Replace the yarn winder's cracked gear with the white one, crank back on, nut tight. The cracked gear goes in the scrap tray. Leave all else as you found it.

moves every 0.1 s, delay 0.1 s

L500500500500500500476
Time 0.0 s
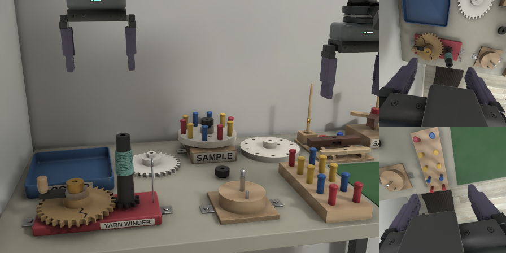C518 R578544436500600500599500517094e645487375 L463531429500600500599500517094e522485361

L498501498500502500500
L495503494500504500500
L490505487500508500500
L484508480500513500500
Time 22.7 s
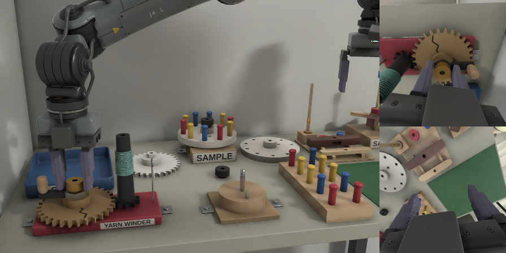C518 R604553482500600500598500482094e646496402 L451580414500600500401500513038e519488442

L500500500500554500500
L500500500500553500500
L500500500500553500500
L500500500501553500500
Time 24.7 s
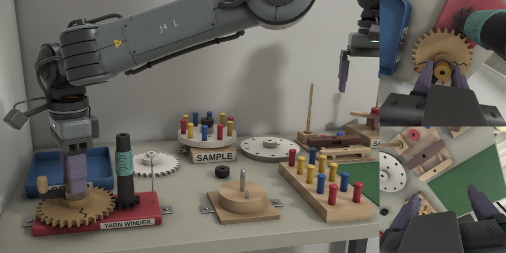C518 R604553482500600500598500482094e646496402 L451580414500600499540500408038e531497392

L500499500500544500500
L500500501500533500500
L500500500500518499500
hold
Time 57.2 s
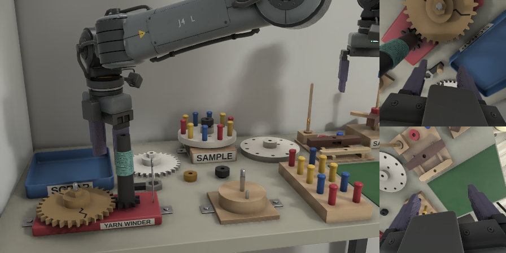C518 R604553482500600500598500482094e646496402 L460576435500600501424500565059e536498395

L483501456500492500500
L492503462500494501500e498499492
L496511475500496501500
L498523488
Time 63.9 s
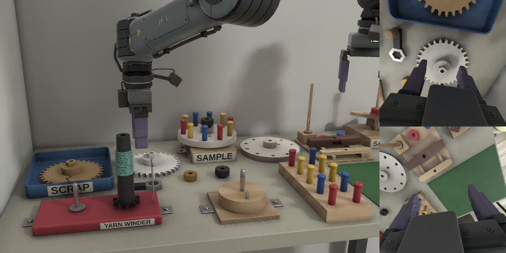C518 R604553482500600500598500482094e646496402 L475581473500600500480500598060e520497403

L504505502
L502503500
hold
hold
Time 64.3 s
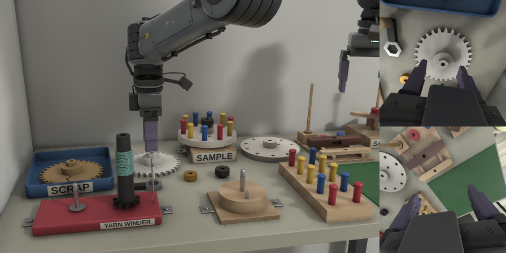C518 R604553482500600500598500482094e646496402 L479583474500600500484500599060e520497403

hold
L499505500500494500500
L499511500500488500500
L500516501500483500500
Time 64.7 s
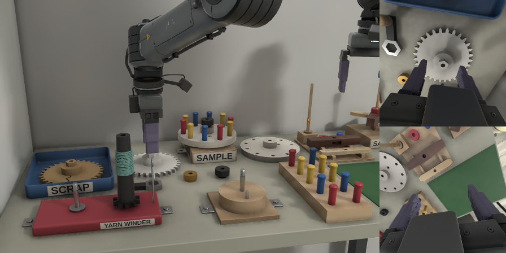C518 R604553482500600500598500482094e646496402 L479585474500600500477500597060e520497403

L500519500500480500500e498500507
L500518500500486500500
L499513500500495500460
L500506501500499500460
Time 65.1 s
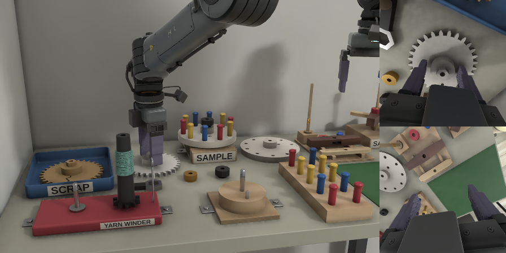C518 R604553482500600500598500482094e646496402 L479593474500600500456500590060e520497406

L500501500500500500460
hold
hold
L500500500500500500460
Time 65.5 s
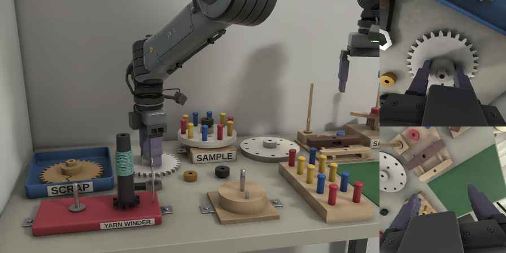C518 R604553482500600500598500482094e646496402 L479594474500600500456500590045e519497407

L500500500500500500490
L500500500500500500490
L500500500500500500490
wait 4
L500493500
L500484500
L500470500
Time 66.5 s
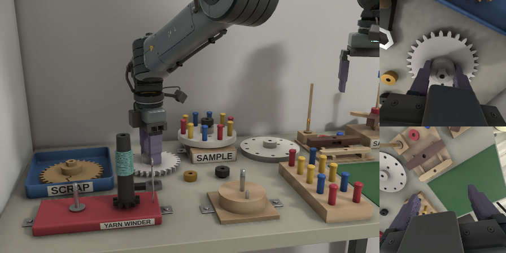C518 R604553482500600500598500482094e646496402 L479591474500600500456500590044e520497406

L499459499
L495460494500498500500
L490468485500496500500
L482481473500493500500
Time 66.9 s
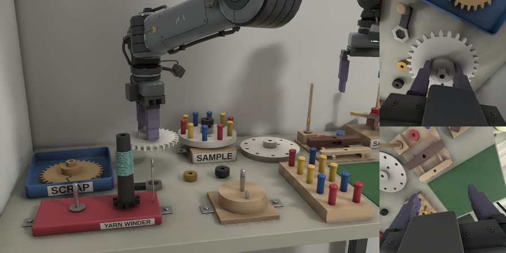C518 R604553482500600500598500482094e646496402 L477575472500600500454500589044e527498403

L476492463499490500500
L473498458499489500500
L471499457500489500500
L471500457500489500500
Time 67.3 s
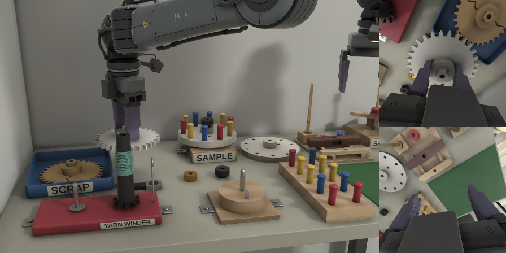C518 R604553482500600500598500482094e646496402 L466572456500600500441500581044e532498400

L471500457500488500500e495500497
L472500457500488501500e492500497
L471500456499489501500
L477500456499489500500
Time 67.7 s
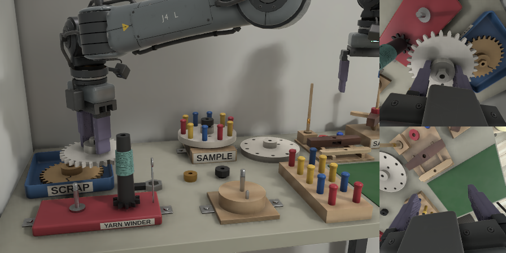C518 R604553482500600500598500482094e646496402 L453572436500600501428500569044e531498399

L483499456500488500500
L496500461500490500500
L508501469499492500500
L510504481499495500500
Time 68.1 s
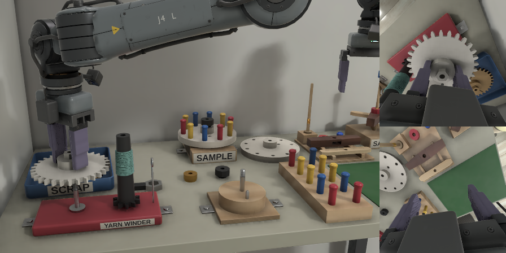C518 R604553482500600500598500482094e646496402 L449572418500600500417500556044e531498399

L505506491500498500500
L501504497500499500500
L500502499
hold
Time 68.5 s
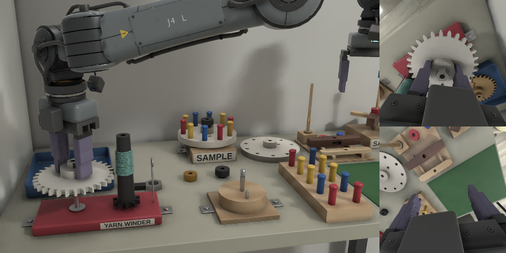C518 R604553482500600500598500482094e646496402 L451574414500600500415500553044e534498397

L500500500
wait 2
L500503500
L500506500
L500507499
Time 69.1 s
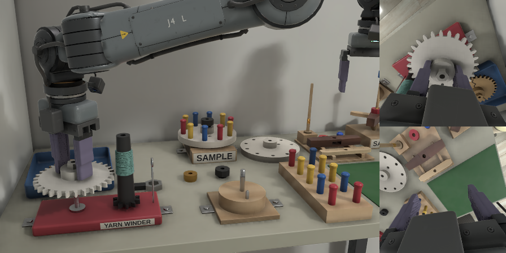C518 R604553482500600500598500482094e646496402 L451574414500600500415500553044e534498397

L499507500
L500508501
L500509500
L500506499
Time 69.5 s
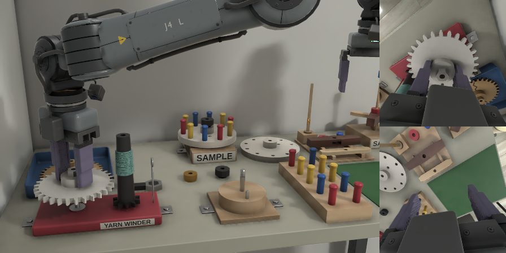C518 R604553482500600500598500482094e646496402 L451578414500600500415500553044e533498395

hold
hold
L500502500
L500504500
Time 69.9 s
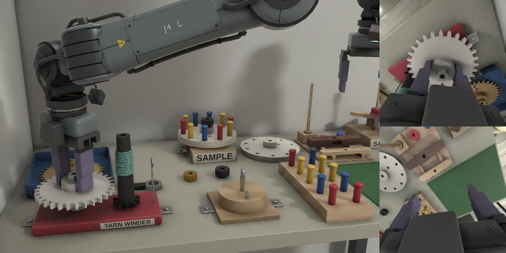C518 R604553482500600500598500482094e646496402 L451580414500600500415500553044e532498395

L499507501501500501500
L499508501501500502500
L499508500
L499507500
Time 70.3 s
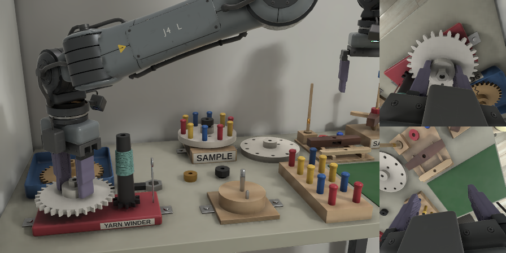C518 R604553482500600500598500482094e646496402 L451583414499600501415498553044e532498393

L499505500
L499504500
L499503501
L499503500
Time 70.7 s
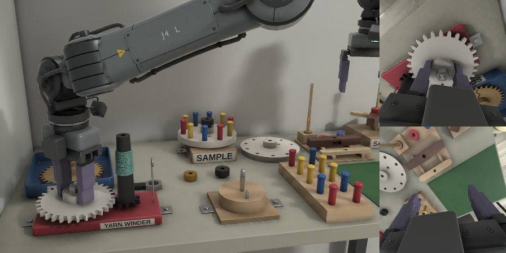C518 R604553482500600500598500482094e646496402 L451586414499600501415498553044e531497393

L500503500500500499500
L500503500
L501503500499500499500
L501503500
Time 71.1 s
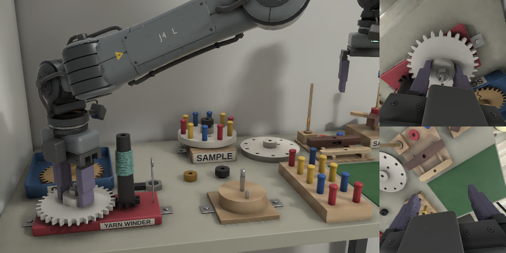C518 R604553482500600500598500482094e646496402 L451587414500600500415500553044e530497393

L500502500
hold
hold
L501501500500500500512
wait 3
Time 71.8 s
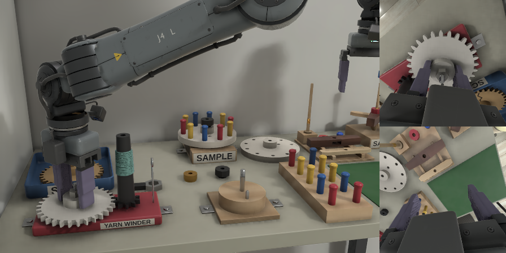C518 R604553482500600500598500482094e646496402 L451588414500600500415500553044e529497393

hold
hold
hold
hold
L499498500
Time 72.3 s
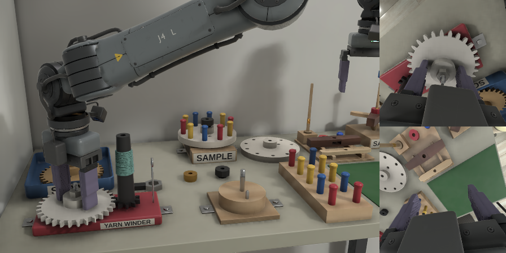C518 R604553482500600500598500482094e646496402 L451588414500600500415500553056e529497393

L500493500
L500486500
L500477500e507500504
L500471502500501500490e508501507
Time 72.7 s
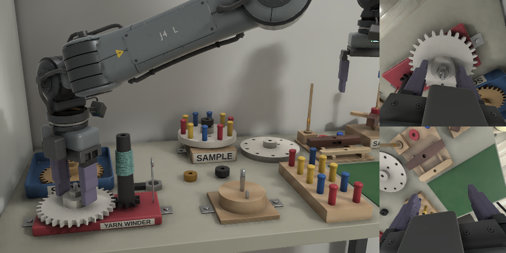C518 R604553482500600500598500482094e646496402 L451585414500600500415500553056e531498393

L501478510500502500500
L504490520500503500500
L507499532500506500500
L511505541500508500500
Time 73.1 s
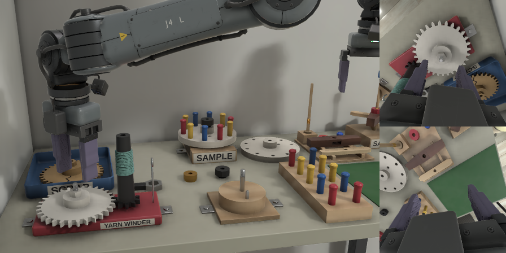C518 R604553482500600500598500482094e646496402 L452575418500600500417500556056e534498396

L521506540500509500500
L532507534500509500500
L541507527500509500500
L544507522501508500500
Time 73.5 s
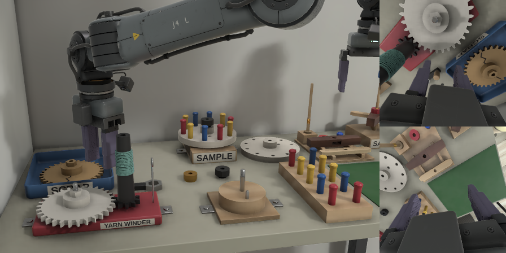C518 R604553482500600500598500482094e646496402 L461578435500600499425500566046e536498395

L542507519501508500500e513496483
L537508517500507500500
L524509511500505500500
L512510505
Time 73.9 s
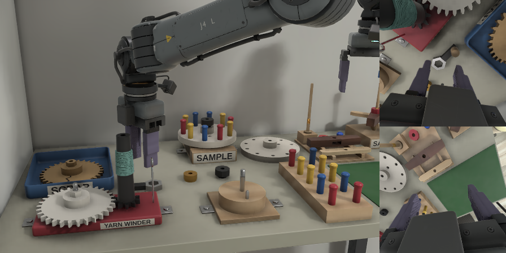C518 R604553482500600500598500482094e646496402 L481582445500600500434500575046e541496386

L503507502
L501503501
hold
hold
